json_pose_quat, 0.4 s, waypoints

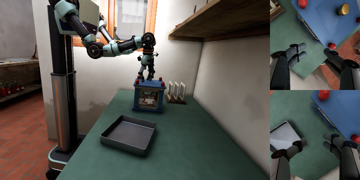R 582 -189 260, 3 6 -100, 61 79 7, 38, tips 0 -28 145, 12 27 147, -12 27 147. L 562 146 281, -3 -32 -95, -57 -77 28, 41, tips 0 30 145, 12 -28 147, -12 -28 147. Base. Camera 642 -1047 437, -14 95 -28, 98 16 7
{"right": {"position": [0.582, -0.189, 0.260], "rotation": [0.006, 0.320, 0.947, 0.033], "gripper": 0.038, "thumb": [0.000, -0.028, 0.145], "index": [0.012, 0.027, 0.147], "middle": [-0.012, 0.027, 0.147]}, "left": {"position": [0.562, 0.146, 0.281], "rotation": [0.159, 0.940, -0.299, 0.033], "gripper": 0.041, "thumb": [0.000, 0.030, 0.145], "index": [0.012, -0.028, 0.147], "middle": [-0.012, -0.028, 0.147]}, "base": [0.000, 0.000, 0.000]}

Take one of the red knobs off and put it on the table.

{"right": {"position": [0.585, -0.187, 0.259], "rotation": [0.006, 0.320, 0.947, 0.032]}, "left": {"position": [0.565, 0.148, 0.280], "rotation": [0.160, 0.940, -0.298, 0.033], "gripper": 0.042, "thumb": [0.000, 0.030, 0.146], "index": [0.012, -0.029, 0.147], "middle": [-0.012, -0.029, 0.147]}, "base": [0.021, -0.001, 0.083]}
